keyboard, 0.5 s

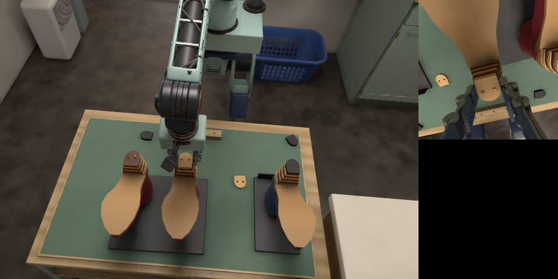R -28 687 427, 1 98 19, -100 0 4, 37. Base. Camera 932, 4 82 58, 100 -5 0

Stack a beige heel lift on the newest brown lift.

> f2 e1 z15
